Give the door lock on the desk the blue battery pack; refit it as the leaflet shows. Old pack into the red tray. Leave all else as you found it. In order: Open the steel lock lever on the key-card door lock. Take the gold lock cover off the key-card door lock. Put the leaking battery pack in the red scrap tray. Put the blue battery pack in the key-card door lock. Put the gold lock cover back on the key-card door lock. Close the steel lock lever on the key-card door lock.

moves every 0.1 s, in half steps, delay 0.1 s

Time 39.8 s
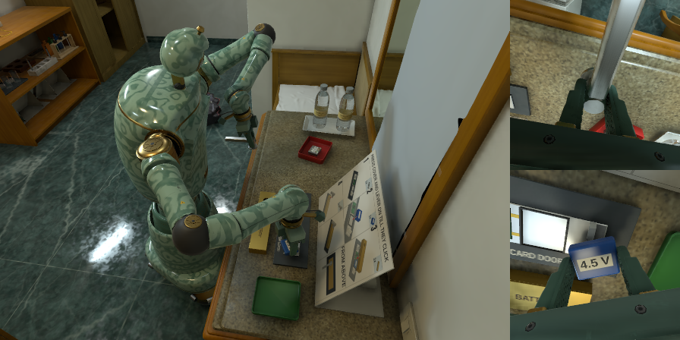C544 R519719393500600500526499403051e459649354 L489702500524597496515500599022e501618563

R514500548501536498500
R512498547501536498500
R512498547503536499500
R511500540502532501500
R507500528500522500500
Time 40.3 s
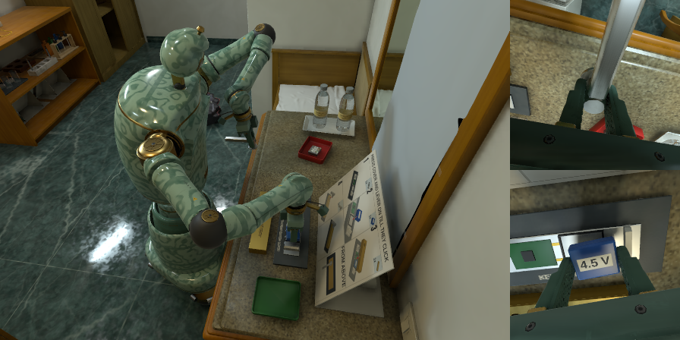C544 R523719405500600500492500400051e467651360 L489702500524597496515500599022e502618562

R503498516501512498500
hold
hold
R500498500
hold
R500506500497500501500
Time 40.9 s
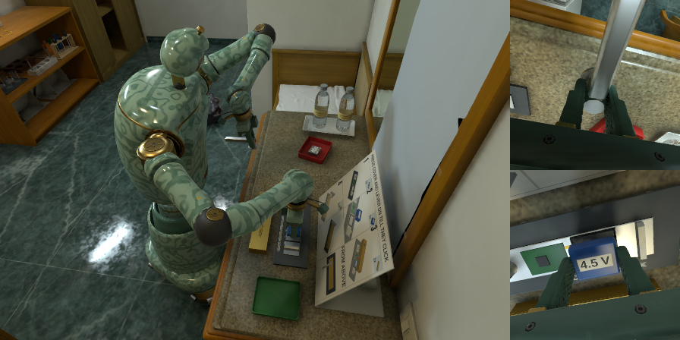C544 R524719408501600500484501401051e470652362 L489702500524597496515500599022e502618563

R498518499
R497526501
R496528500
R496520500
R497510501
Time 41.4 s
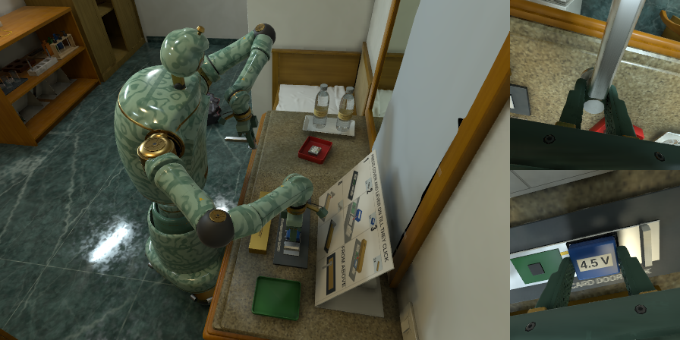C544 R523724408500600499484499401051e471654362 L489702500524597496515500599022e502618563

hold
hold
R500506500499500502523
hold
hold
R497498501499500497500
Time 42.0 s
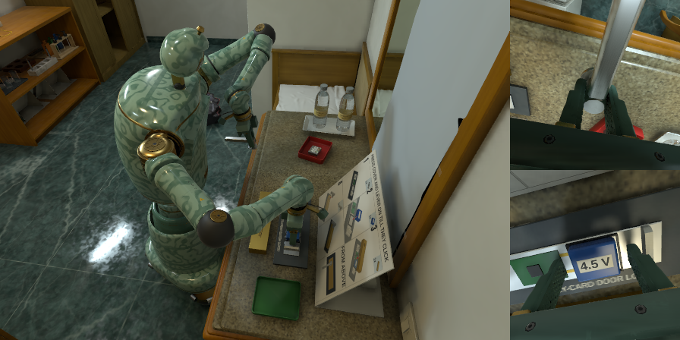C544 R523725408499600500484500401073e471655363 L489702500524597496515500599022e502619563

R497488501
R498474499
R498468499500492500500
R496472500500478500500
R489478500499468502500
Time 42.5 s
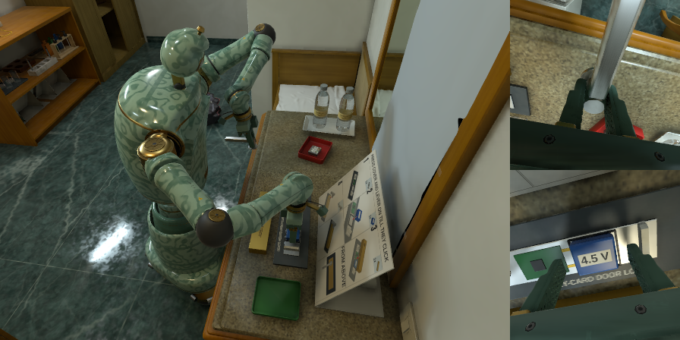C544 R523722408500600499486499401074e470653362 L489702500524597496515500599022e501618563

R484480503500464500500
R480484503500462500500
R476490502500462500500
R476494502501464503500
R476494502501464503500
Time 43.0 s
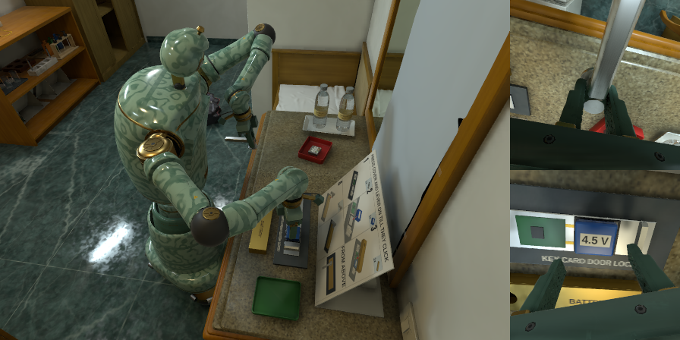C544 R519717409500600499519499402074e468650360 L489702500524597496515500599022e502618563

R475494504500462500500
R473494503500462500500
R473496503500462500500
R473496503499462502500
R475496504499464502500
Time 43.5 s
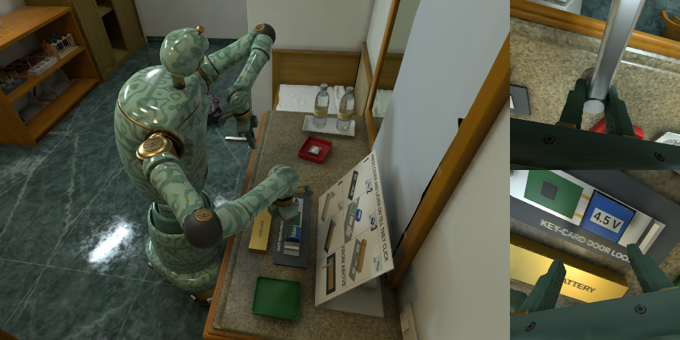C544 R513716409500600499548499412074e464648358 L489702500524597496515500599022e502618563

R476496502500464500500
R474496501502464501500e486488493
R473496503501462503500
R473494503499462502500
R473494503500464500500
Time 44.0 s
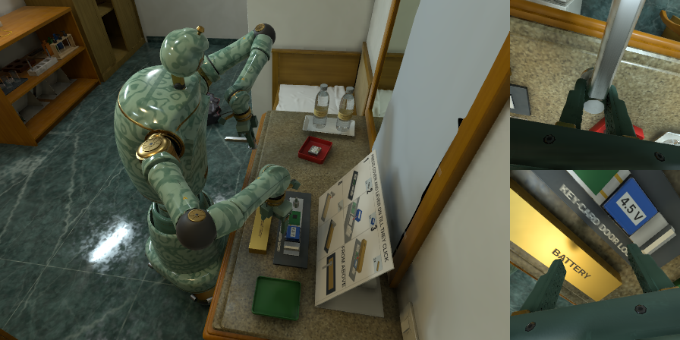C544 R506715410500600500578500437074e461646356 L489702500524597496515500599022e501618563

R473496503500464500500
R473496503500462500500
R476496502499464502500
R476494502499464502500
R478496502500468500500
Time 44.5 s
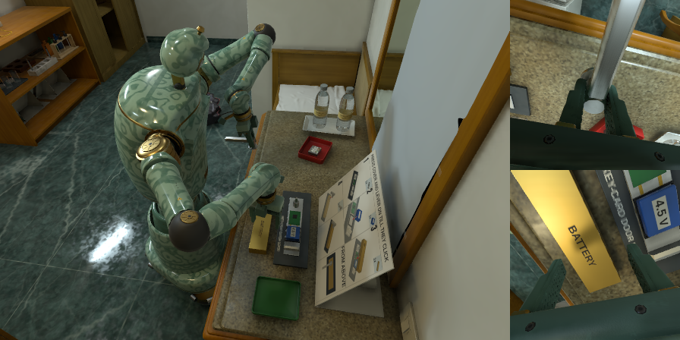C544 R499715410500600499593500464074e457645354 L489702500524597496515500599022e502618563

R484498503500478500500
R491498501502488501500
hold
R498498499500500500500
hold
